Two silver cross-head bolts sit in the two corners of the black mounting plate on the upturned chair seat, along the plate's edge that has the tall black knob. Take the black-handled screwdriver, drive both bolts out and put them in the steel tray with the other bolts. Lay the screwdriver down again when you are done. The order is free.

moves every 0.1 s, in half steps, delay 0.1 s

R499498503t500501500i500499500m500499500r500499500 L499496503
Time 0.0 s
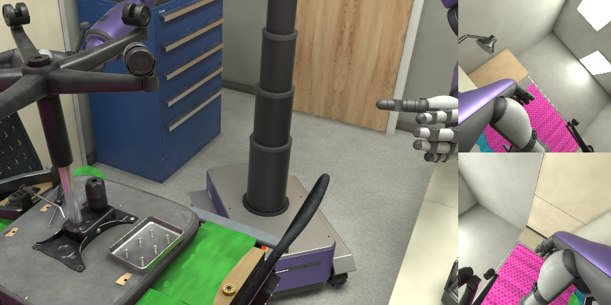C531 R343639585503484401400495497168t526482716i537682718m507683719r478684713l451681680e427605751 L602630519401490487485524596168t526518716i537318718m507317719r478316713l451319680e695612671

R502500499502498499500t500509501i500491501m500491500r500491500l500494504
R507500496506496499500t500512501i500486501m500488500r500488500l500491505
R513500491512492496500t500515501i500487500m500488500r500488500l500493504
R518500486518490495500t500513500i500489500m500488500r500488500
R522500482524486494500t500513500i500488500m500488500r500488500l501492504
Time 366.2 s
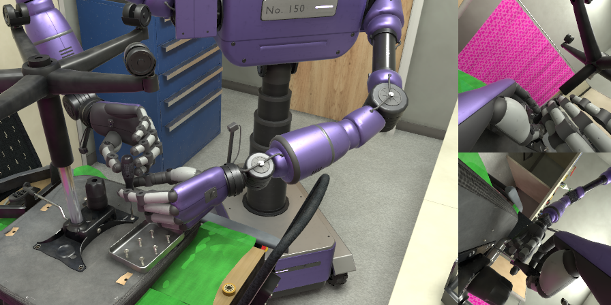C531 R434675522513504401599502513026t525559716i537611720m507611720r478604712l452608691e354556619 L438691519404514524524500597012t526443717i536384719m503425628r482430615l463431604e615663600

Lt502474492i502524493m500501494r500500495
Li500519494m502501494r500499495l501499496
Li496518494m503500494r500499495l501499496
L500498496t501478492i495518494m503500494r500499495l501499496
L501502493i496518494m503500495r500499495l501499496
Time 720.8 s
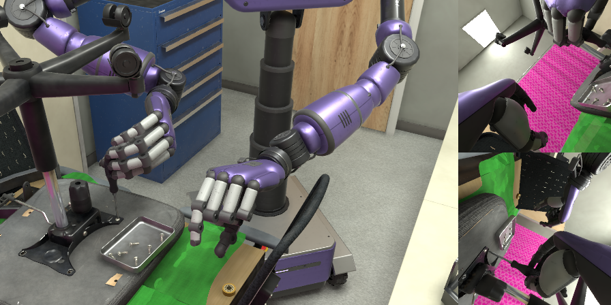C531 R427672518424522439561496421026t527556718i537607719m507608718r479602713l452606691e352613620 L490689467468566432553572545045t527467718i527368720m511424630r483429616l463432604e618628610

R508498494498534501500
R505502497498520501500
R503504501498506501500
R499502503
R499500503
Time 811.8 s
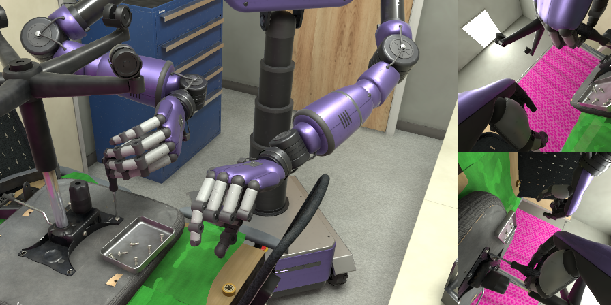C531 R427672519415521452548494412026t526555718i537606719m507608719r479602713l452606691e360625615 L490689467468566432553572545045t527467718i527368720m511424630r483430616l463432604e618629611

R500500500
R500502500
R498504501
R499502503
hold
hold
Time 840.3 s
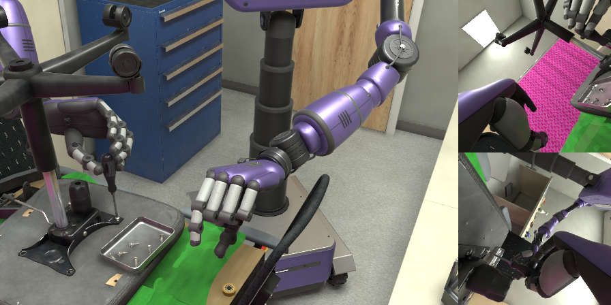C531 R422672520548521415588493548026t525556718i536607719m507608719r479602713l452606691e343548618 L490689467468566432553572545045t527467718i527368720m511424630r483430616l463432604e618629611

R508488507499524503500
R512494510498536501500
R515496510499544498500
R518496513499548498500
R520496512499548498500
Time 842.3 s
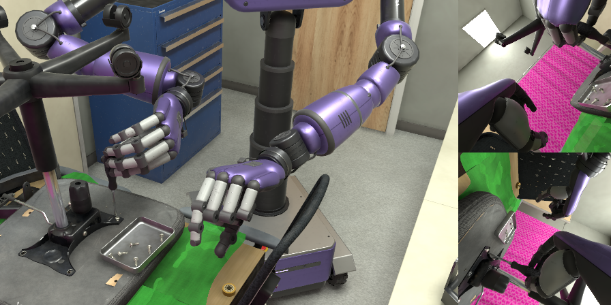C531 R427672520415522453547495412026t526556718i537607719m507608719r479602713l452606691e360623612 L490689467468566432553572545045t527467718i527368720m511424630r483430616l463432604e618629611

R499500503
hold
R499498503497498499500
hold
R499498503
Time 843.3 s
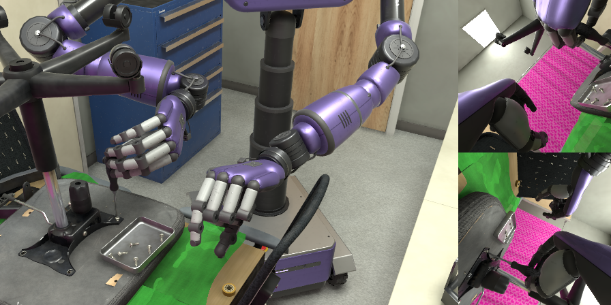C531 R428672519415521452547494412026t526556718i537607719m507608719r479602713l452606691e361624612 L490689467468566432553572545045t527467718i527368720m511424630r483430616l463432604e618629611

hold
R498504501
R500506500
R499504503
R499500503
hold
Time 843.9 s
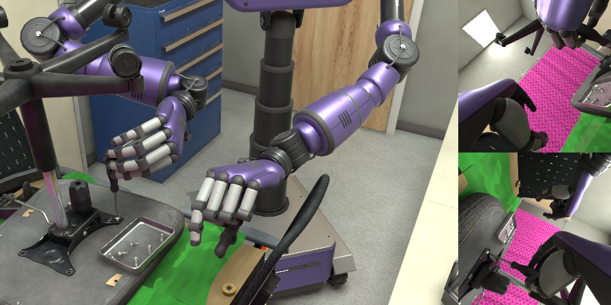C531 R428673519415521452547494412026t526556718i537607719m507608719r479602713l452606691e361624613 L490689467468566432553572545045t527467718i527368720m511424630r483430616l463432604e618629611

hold
R497502506500488500500
R494504510500474500500
R489504513500462500500
R487502514500456500500
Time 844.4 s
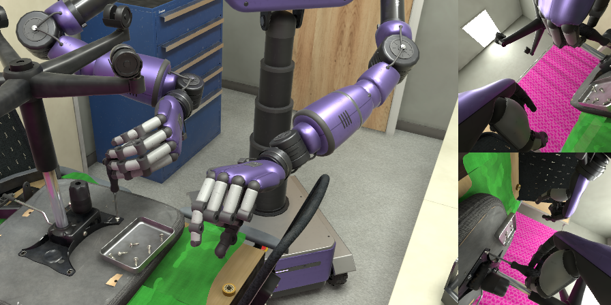C531 R428673520421521442558494419026t526556718i537607719m507608719r479602713l452606691e353612616 L490689467468566432553572545045t527467718i527368720m511424630r483430616l463432604e618629611

R486502512500454500500
R484502513502456499500
R482502509502454499500
R480502509502452499500
R479502507502450499500
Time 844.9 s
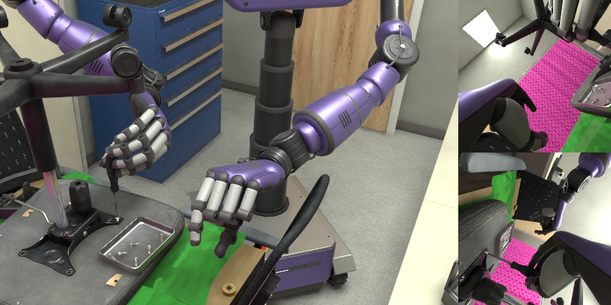C531 R427673520453520414587493451026t525556718i537607719m507609719r479602713l452606691e341574621 L490689467468566432553572545045t527467718i527368720m511424630r483430616l463432604e618629611

R479502507503450501500
R478502505501452502500t505528491
R476502502501452502500
R477502499501452502500
R478502496501454502500e506474490
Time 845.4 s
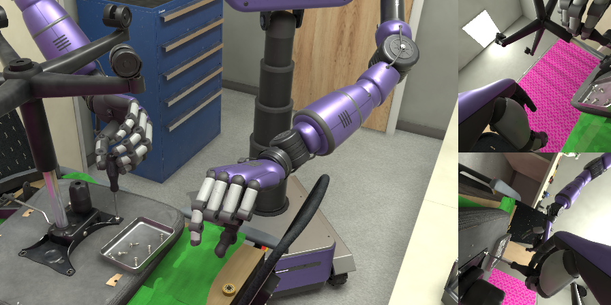C531 R426673521498520402600493497026t526556718i537607719m507609719r479602713l452606691e342549622 L490689467468566432553572545045t527467718i527368720m511424630r483430616l463432604e618629611

R479502495501456502500
R481502494501456502500
R483502493501458502500
R487502493501464502500
R490500494501476502500
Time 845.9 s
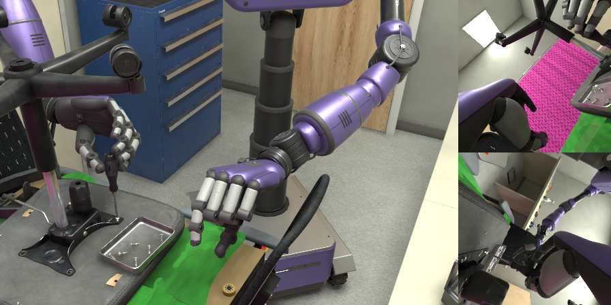C531 R424673521541521411591493540026t526556718i537607719m507609719r479602713l452606691e343548619 L490689468468566432553572545045t527467718i527368720m511424630r483430616l463432604e618629611

R495492498
R501486502498506501500
R507486505498516501500
R510490506500526500500
R512494510500538500500
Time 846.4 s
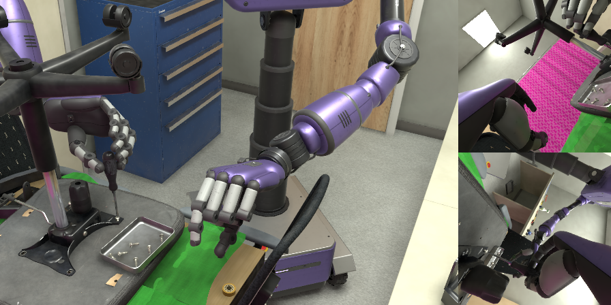C531 R424671520542521412591494541026t527556718i537607719m507608719r479602713l452606691e343545619 L490689467468566432553572545045t527467718i527368720m511424630r483430616l463432604e618629611

R516496512499546498500
R518496513499550498500
R520498512500548500500
R519498510500546500500
R520498508499546498500
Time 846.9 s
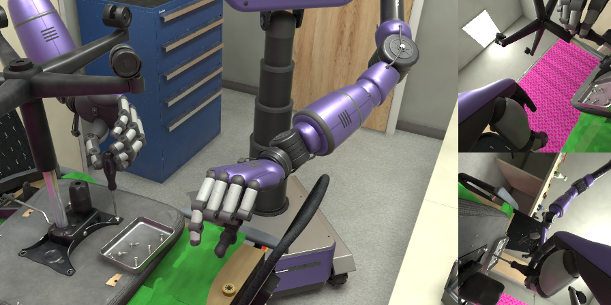C531 R424671520498521402600495497026t527556718i537607719m507608719r479602713l452606691e342548622 L490689467468566432553572545045t527467718i527368720m511424630r483430616l463432604e618629611

R520496503499546498500
R519498501499546498500
R519496501499544498500
R518498500499542498500
R517496498497540499500
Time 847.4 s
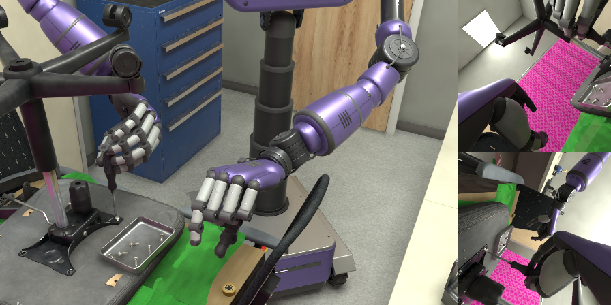C531 R426671520455522414588495453026t527556718i537607719m507608719r479602713l452606691e341574621 L490689467468566432553572545045t527467718i527368720m511424630r483430616l463432604e618629611

R516498496497540499500
R513498495497540499500
R512498493497540499500
R512498493497540499500
R511498492496538500500
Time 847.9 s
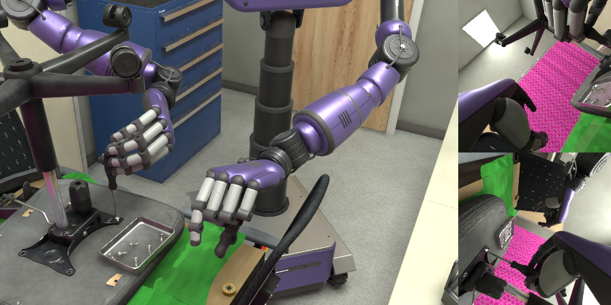C531 R427671520425522438563495422026t527556718i537607719m507608719r479602713l452606691e352610616 L490689467468566432553572545045t527467718i527368720m511424630r483430616l463432604e618629611

R510502493496532502500
R506504499498516501500
hold
R497498504
hold
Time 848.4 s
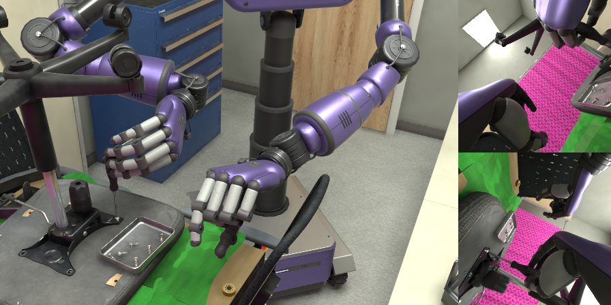C531 R428672520415521453547494412026t527556718i537607719m507608719r479602713l452606691e361624614 L490689467468566432553572545045t527467718i527368720m511424630r483430616l463432604e618629611

hold
hold
R500498504
R503500505
R503504505
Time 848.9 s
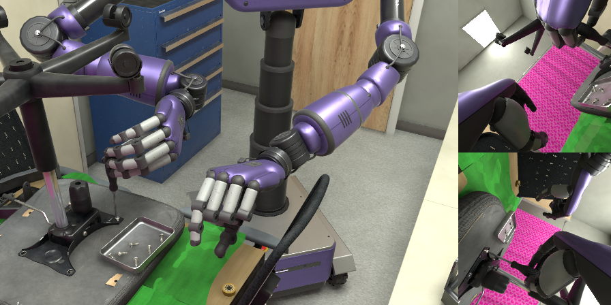C531 R428672520415521452548494412026t527556718i537607719m507608719r479602713l452606691e360624614 L490689467468566432553572545045t527467718i527368720m511424630r483430616l463432604e618629611

R500504504
R499504503
hold
hold
hold
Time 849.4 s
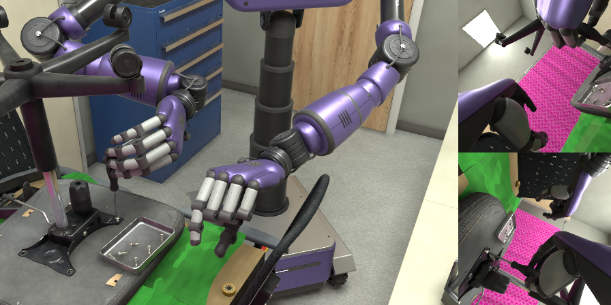C531 R428672520415521452548493412026t526556718i537607719m507608719r479602713l452606691e361625614 L490689467468566432553572545045t527467718i527368720m511424630r483430616l463432604e618629611

hold
R499498503
R499496503t503528492m500491497
R499496503
hold
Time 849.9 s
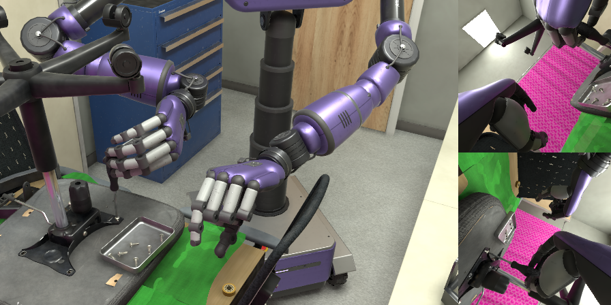C531 R428672520415521452548494412026t526556718i537607719m507608719r479602713l452606691e361624614 L490689467468566432553572545045t527467718i527368720m511424630r483430616l463432604e618629611

hold
hold
hold
R499502503
R499504503
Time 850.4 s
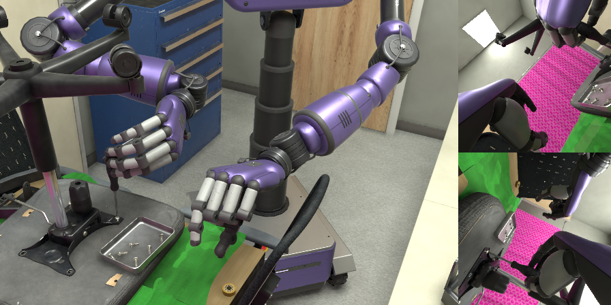C531 R428672520415521452548494412026t526555718i537607719m507608719r479602713l452606691e361624614 L490689467468566432553572545045t527467718i527368720m511424630r483430616l463432604e618629611

R499504503
hold
hold
R496502505500488500500
R493504508500474500500
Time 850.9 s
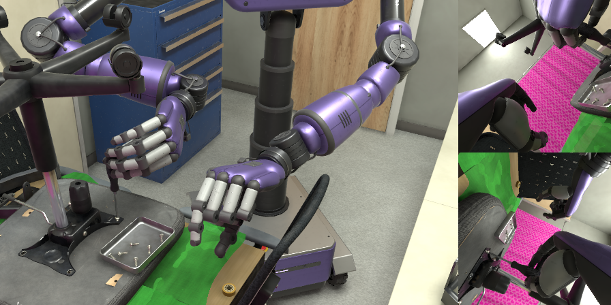C531 R428673520415521451549494413026t526555718i537607719m507608719r479602713l452606691e359623615 L490689467468566432553572545045t527467718i527368720m511424630r483430616l463432604e618629611

R489502513500464500500
R487502514500460500500
R483502511500456500500
R483502511502456499500
R481502510502454499500
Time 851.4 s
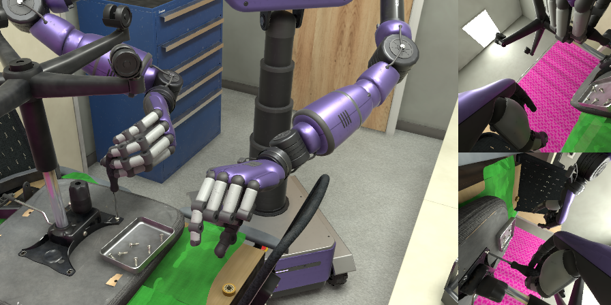C531 R427673520438520424576493435026t526556718i537607719m507608719r479602713l452606691e344590620 L490689467468566432553572545045t527467718i527368720m511424630r483430616l463432604e618629611

R480502509502452499500
R479502507503452501500
R478502505503452501500
R477500503503452501500
R476502502503452501500
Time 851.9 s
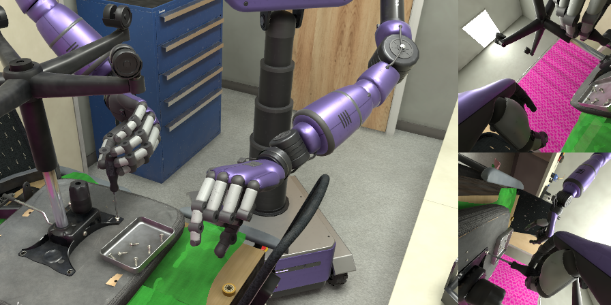C531 R426673521478520404597493477026t525555718i537607719m507609719r479602713l452606691e341555621 L490689467468566432553572545045t527467718i527368720m511424630r483430616l463432604e618629611

R477502499501452502500
R478502496501454502500e509474486
R478502493501454502500e505490488
R480502492501456502500
R482502492501458502500
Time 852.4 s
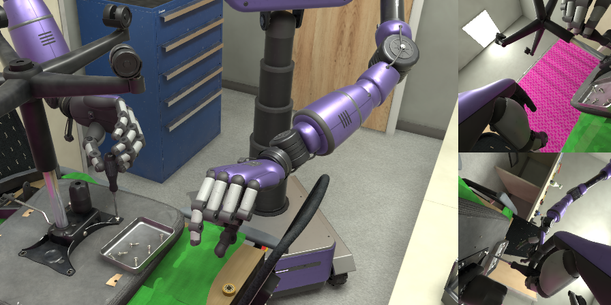C531 R424673521525521405597493524026t526556718i537607719m507608719r479602713l452606691e343546619 L491689467469566432553572545045t527467718i527368720m511424630r483430616l463432604e618629611

R486502494501464502500
R488500495501476502500
R495492498499490503500
R501486502499504503500
R505484504500516500500
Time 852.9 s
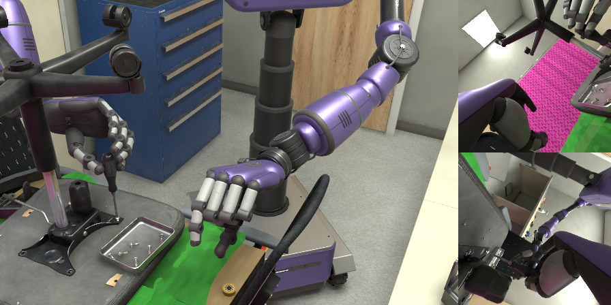C531 R423672520548521415587494548026t526556718i537607719m507608719r479602713l452606691e343547618 L490689467468566432553572545045t527467718i527368720m511424630r483430616l463432604e618629611

R508488507500526500500
R514494509498538501500
R517496511497546499500
R518496513499548498500
R518498513500548500500
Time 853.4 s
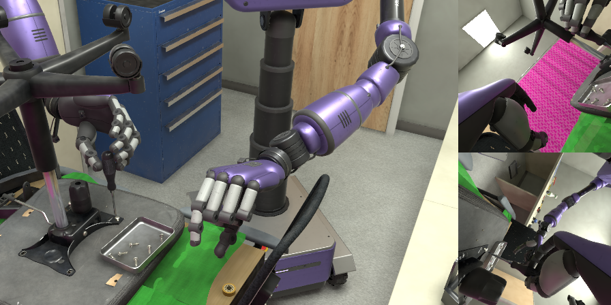C531 R424670520518521404598494517026t526556718i537607719m507608719r479602713l452606691e343543620 L490689467468566432553572545045t527467718i527368720m511424630r483430616l463432604e618629611

R519498510500546500500
R520498508501546497500
R521496505498546496500
R520498503499546498500
R519498501499544498500
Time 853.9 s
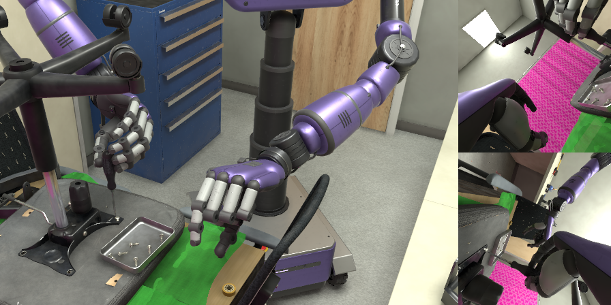C531 R425671520472521407595494470026t526556718i537607719m507608719r479602713l452606691e341560621 L490689467468566432553572545045t527467718i527368720m511424630r483430616l463432604e618629611

R517498498499542498500
R517498498497542499500
R516496496497540499500
R513498495497540499500
R512496493497538499500
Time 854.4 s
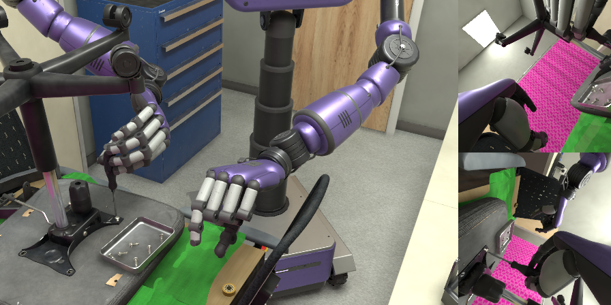C531 R426671520436522426575495434026t526555718i537607719m507608719r479602713l452606691e346596619 L490689467468566432553572545045t527467718i527368720m511424630r483430616l463432604e618629611

R513498495497538499500
R512500493498538501500
R511502494498534501500
R507502496498520501500
R501502502
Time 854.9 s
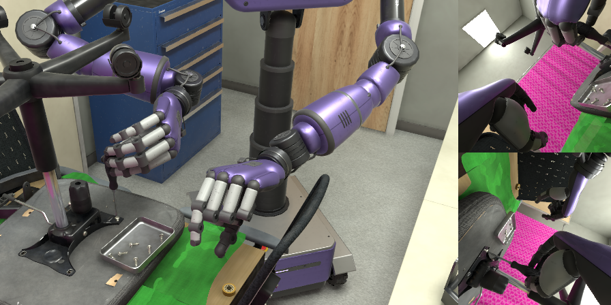C531 R428671520415522452548495412026t526556718i537607719m507608719r479602713l452606691e361625615 L490689467468566432553572545045t527467718i527368720m511424630r483430616l463432604e618629611

R499498503496498500500
hold
R499500503
hold
hold
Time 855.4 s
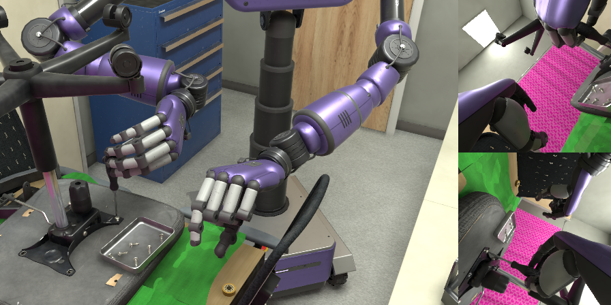C531 R428672520415521452547494412026t526556718i537607719m507608719r479602713l452606691e361625615 L490689467468566432553572545045t527467718i527368720m511424630r483430616l463432604e618629611

R499502503
R498506501
hold
hold
hold
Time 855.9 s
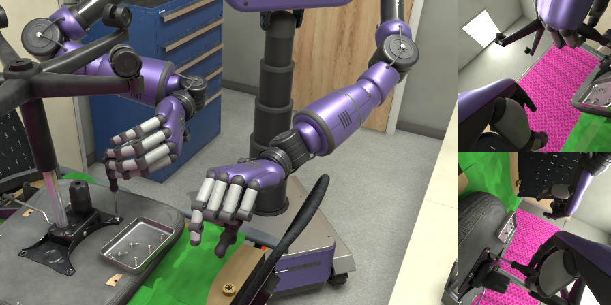C531 R427673520415521452547494412026t526556718i537607719m507608719r479602713l452606691e361625615 L490689467468566432553572545045t527467718i527368720m511424630r483430616l463432604e618629611

R498502505500486500500
R493504508500474500500
R489504513500464500500
R486502512500458500500
R485502510500458500500
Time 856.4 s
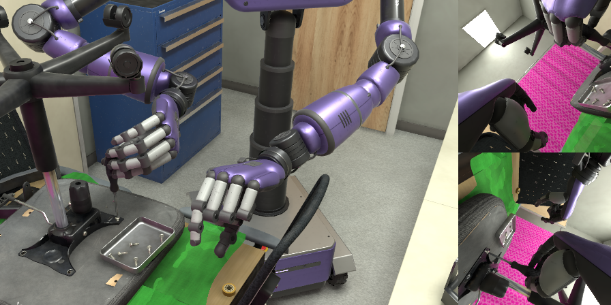C531 R428673520426521436564493424026t526556718i537607719m507608719r479602713l452606691e349606619 L490689468468566432553572545045t527467718i527368720m511424630r483430616l463432604e618629611

R483502511502458499500
R482502509502456499500
R481502508502454499500
R480502506503454501500t505528491m500490495
R478502505503452501500
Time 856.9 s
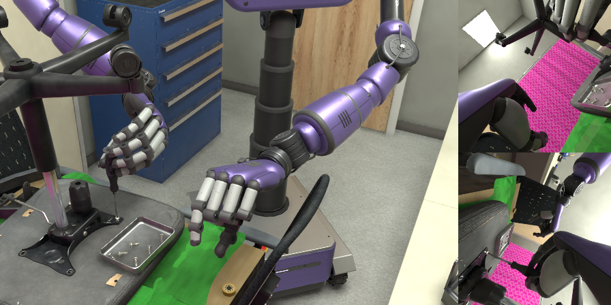C531 R427673520459520411590493457026t525556718i537607719m507609719r479602713l452606691e341568621 L490689467468566432553572545045t527467718i527368720m511424630r483430616l463432604e618629611

R477502503503452501500
R478502501501452502500
R478502498501454502500
R478502498501456502500
R479502495501456502500
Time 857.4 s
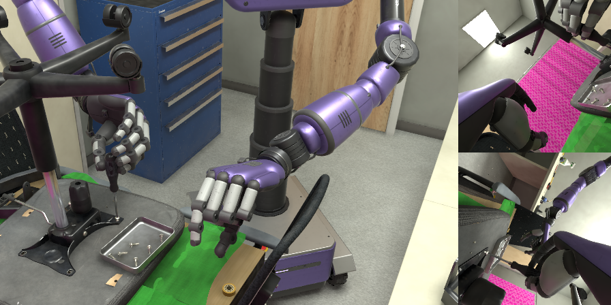C531 R425673521504521402600493503026t525556718i537607719m506609719r479602713l452606691e343547620 L490689467468566432553572545045t527467718i527368720m511424630r483430616l463432604e618629611

R480502492500456500500
R482502492500456500500
R485502492501462502500
R487502493499472503500
R494494497499486503500
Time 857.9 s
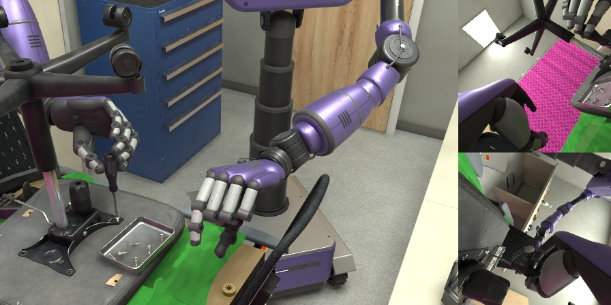C531 R424673520544521413590493544026t526556718i537607719m506609719r479602713l452606691e343548619 L490689467468566432553572545045t527467718i527368720m511424630r483430616l463432604e618629611

R500488500
R506484503500512500500
R508486507499522498500
R510492510497536499500
R513496511498546501500
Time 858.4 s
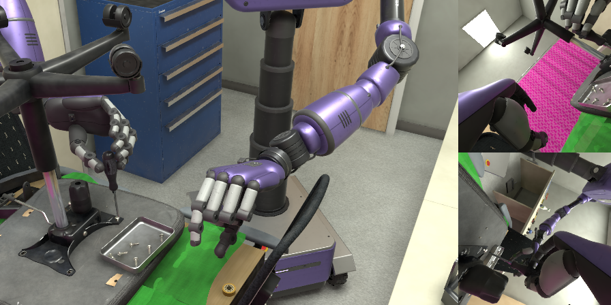C531 R424670519538521410592494538026t527556718i537607719m506608718r479602713l452606691e343544619 L490689467468566432553572545045t527467718i527368720m511424630r483430616l463432604e618629611

R517498511500548500500
R518496513499548498500
R519498510499546498500e486552516
R518498508499546498500
R521496505499544498500
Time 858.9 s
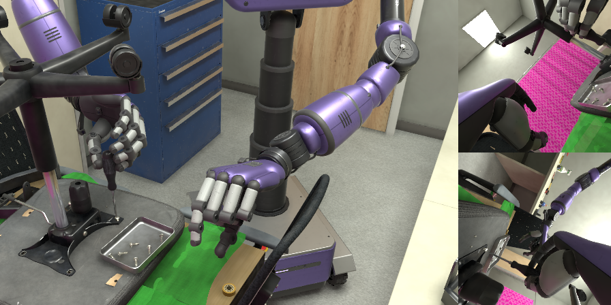C531 R424671520493521403599495491026t527556718i537607719m506608718r479602713l452606691e341550623 L490689467468566432553572545045t527467718i527368720m511424630r483430616l463432604e618629611

R521498505499544498500
R519496501499544498500
R516498500499544498500
R515498499499544498500
R516498496497544499500
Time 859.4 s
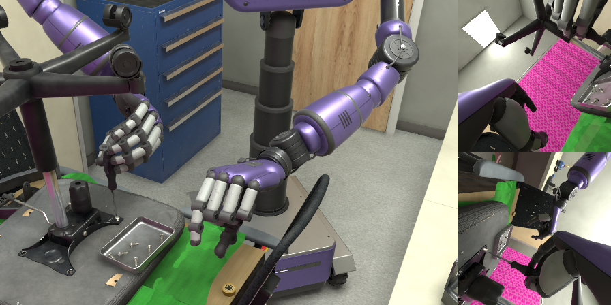C531 R426671520451522415586494449026t527556718i537607719m506608718r479602713l452606691e342578620 L490689468468566432553572545045t527467718i527368720m511424630r483430616l463432604e618629611

R513498495497542499500
R513498495497542499500
R513498495498542501500
R512498493498540501500
R510500493498534501500e576616464
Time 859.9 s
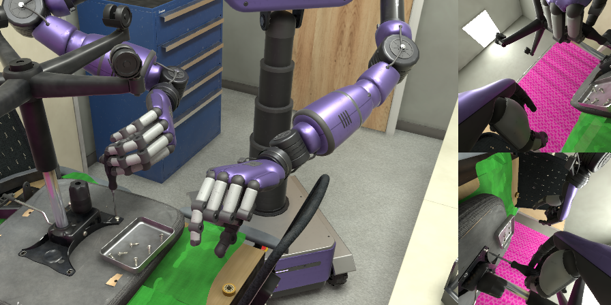C531 R427671520422522442558495419026t527556718i537607719m506608718r479602713l452606691e355614614 L490689467468566432553572545045t527467718i527368720m511424630r483430616l463432604e618629611

R505502497496520502500e553572472
R504502503t502528492m501491497
R500502504497500499500
R499500503499498498500
hold
